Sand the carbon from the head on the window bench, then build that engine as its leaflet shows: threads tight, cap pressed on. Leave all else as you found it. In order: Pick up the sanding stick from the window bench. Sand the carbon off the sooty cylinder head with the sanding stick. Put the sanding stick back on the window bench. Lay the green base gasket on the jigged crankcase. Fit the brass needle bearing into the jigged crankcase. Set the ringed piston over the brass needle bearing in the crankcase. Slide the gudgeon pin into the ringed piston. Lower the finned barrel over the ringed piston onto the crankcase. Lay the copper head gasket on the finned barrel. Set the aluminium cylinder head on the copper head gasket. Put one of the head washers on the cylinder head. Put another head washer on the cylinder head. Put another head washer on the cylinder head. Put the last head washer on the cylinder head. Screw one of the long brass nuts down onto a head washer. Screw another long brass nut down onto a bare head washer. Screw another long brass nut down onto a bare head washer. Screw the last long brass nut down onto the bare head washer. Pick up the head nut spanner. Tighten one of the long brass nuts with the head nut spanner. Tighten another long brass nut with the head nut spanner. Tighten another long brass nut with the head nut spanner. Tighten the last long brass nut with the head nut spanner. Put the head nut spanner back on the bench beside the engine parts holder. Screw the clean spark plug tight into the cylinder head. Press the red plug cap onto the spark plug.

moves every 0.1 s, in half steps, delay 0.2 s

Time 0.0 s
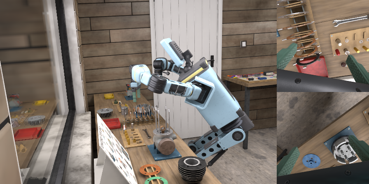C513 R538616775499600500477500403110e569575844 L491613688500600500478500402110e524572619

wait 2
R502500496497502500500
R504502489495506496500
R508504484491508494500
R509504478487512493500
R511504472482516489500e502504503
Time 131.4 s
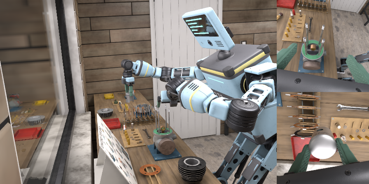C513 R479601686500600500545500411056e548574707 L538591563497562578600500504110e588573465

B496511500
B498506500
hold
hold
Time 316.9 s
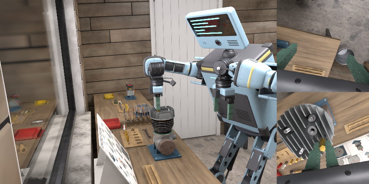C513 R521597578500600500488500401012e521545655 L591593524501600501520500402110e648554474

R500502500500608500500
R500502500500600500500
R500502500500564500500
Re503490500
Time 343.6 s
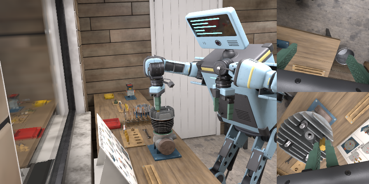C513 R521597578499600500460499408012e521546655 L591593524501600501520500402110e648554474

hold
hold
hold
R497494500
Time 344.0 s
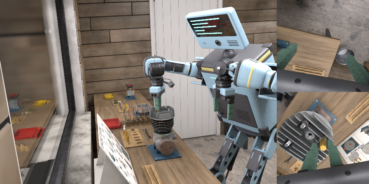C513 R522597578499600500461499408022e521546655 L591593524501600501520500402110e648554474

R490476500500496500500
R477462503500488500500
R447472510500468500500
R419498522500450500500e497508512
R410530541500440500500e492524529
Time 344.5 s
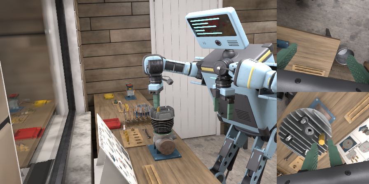C513 R519592578500600500465499406022e521544655 L591593524501600501520500402110e648554474

R417552556500436500500e492532542
R429566565501436502500
R442576569501436502500
R451580570500436500500
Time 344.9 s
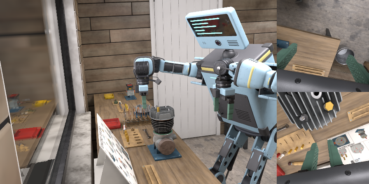C513 R501597586500600499507499400022e520548661 L591593524501600501520500402110e648554474

R452582572500436500500
R455582572500436500500
R459582572500438500500e505532546
R459582572500438500500
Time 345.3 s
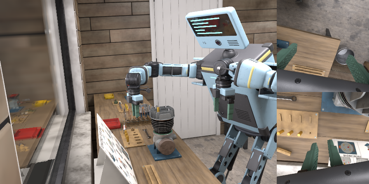C513 R489614601500600500553500415022e519559672 L591593524501600501520500402110e648554474

R458576567501440502500
R462568559501446502500
R468562547500456500500
R481552527500474500500
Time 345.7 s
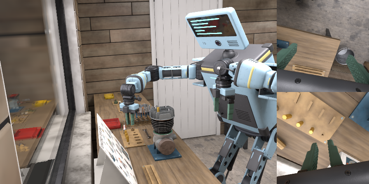C513 R479632617500600500585500448022e520566681 L591593524501600501520500402110e648554474

R493542510
R498522501500498500500
R502506499
hold
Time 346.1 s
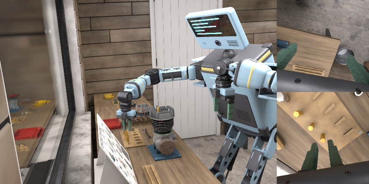C513 R475644624500600500594500467022e521572683 L591593524501600501520500402110e648554474

R500500500
R499504498
R496524495
R495542494500502500500e498514481
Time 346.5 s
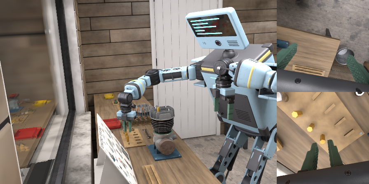C513 R475645623500600500595500467022e521572683 L591593524501600501520500402110e648554474

R498548497e497514480
R499536498e500514490
R502522499
hold
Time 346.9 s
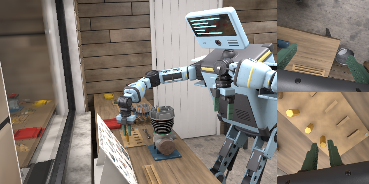C513 R474652622500600500594500466022e521575679 L591593524501600501520500402110e648554474

hold
R500500500500500500478
hold
hold
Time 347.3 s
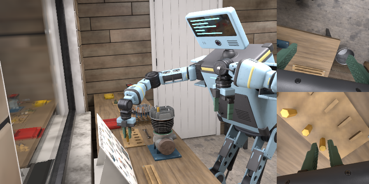C513 R474655622500600500594500467022e521576679 L591593524501600501520500402110e648554474

hold
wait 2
R500470500500496500500
R503438498500486500500
R516416491500456500500
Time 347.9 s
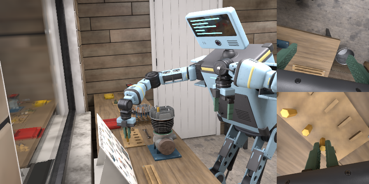C513 R474655622500600500594500467012e521576679 L591593524501600501520500402110e648554474

R532408483500422500500e501456522
R540404480500402500500e502454519
R545404476500396497500e503460513
R549406472500394497500e502462506
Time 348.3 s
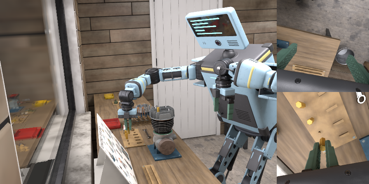C513 R478638620499600500600501500012e521569683 L591593524501600501520500402110e648554474

R554408472502392499500e502464503
R557408469500392500500e502464499
R561416468500392497500e500466490
R565416466500392497500e500466487
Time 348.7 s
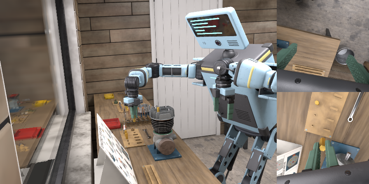C513 R489617615499600500569501572012e521560685 L591593524501600501520500402110e648554474

R566418465499392498500e499466483
R568424463499392498500e499472478
R574426461500392500500e499470473
R578434461500392500500e499470466
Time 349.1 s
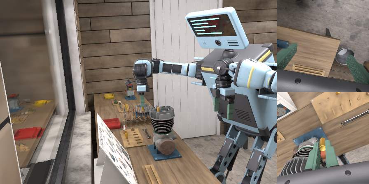C513 R503599608500600500494500600012e521552683 L591593524501600501520500402110e648554474

R581446458500394497500e498474458
R581466458500400497500
R577486462499410498500
R554510472499438498500
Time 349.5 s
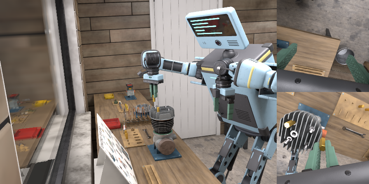C513 R520584600500600500423500563012e521546675 L591593524501600501520500402110e648554474

R529524485500468500500
R509520496500488500500
hold
hold
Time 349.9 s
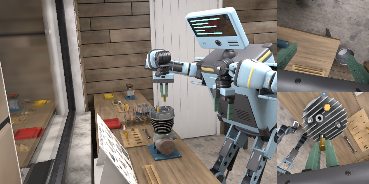C513 R532585594500600500402500520012e520547668 L591593524501600501520500402110e648554474

R500500500
R500502500500496500500
R504512505500480500500
R504522509500466500500e498510511
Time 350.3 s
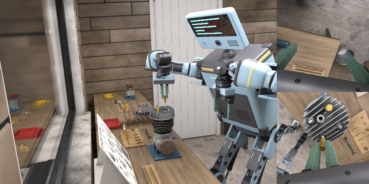C513 R532586593500600500402500518012e520548668 L591593524501600501520500402110e648554474

R503522508499472498500
R501516504499484498500
R501512502
R500510500
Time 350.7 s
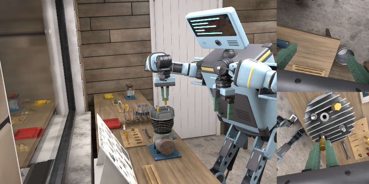C513 R533590595500600500400500499012e520550669 L591593524501600501520500402110e648554474

R500506500
R500502500
hold
hold
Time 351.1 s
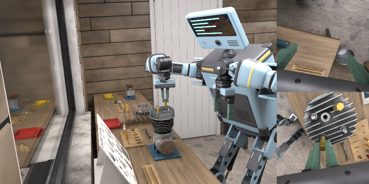C513 R533592595500600500400500497012e520551670 L591593524501600501520500402110e648554474

R500512500
R500522500
R500522500
R500514500
R502508499
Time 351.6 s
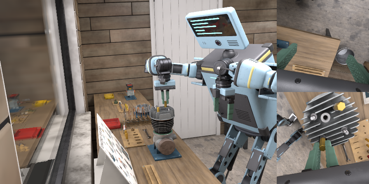C513 R533595595500600500400500497012e519552670 L591593524501600501520500402110e648554474

R500504500501506502500
R500502500501544502500
R500502500500588500500e502486503
R500502500500606500500
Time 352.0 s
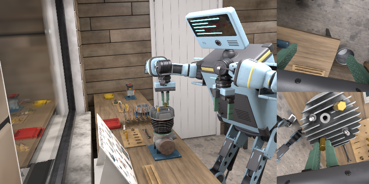C513 R533597595500600500400500504012e519553670 L591593524501600501520500402110e648554474

R500502500500610500500
R500502500500610500500e502490499
R500502500500608500500
R500502500501608502500e502488499
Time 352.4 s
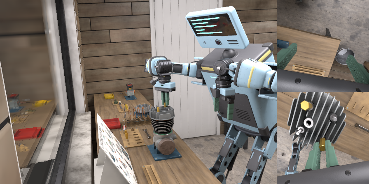C513 R533597595500600499433500574012e520551670 L591593524501600501520500402110e648554474

R500502500502610499500
R500502500500610500500e504484502
R500502500500608500500
R500502500502608499500
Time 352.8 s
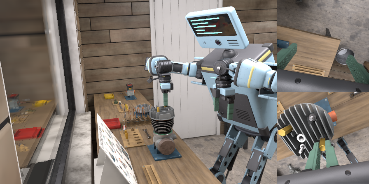C513 R533597595500600499509501600012e520549671 L591593524501600501520500402110e648554474

R500502500502610499500e503486500
R500502500500610500500
R500502500500610500500
R498502501502610499500e504484502
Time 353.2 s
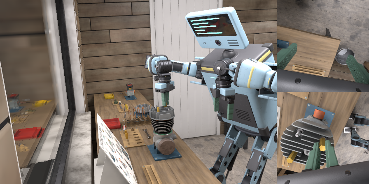C513 R533597595500600499580501560012e521546671 L591593524501600501520500402110e648554474

R501502502502610499500
R501502502500610500500
R501502502500608500500e504484499
R501502502502608499500
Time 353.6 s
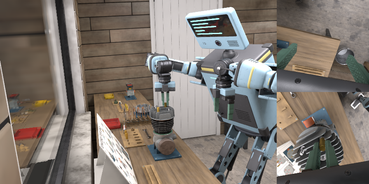C513 R533597595499600500598501481012e521543671 L591593524501600501520500402110e648554474

R501502502502608499500e504484499
R501502502500610500500
R501502502500610500500e506484501
R501502502500610500500
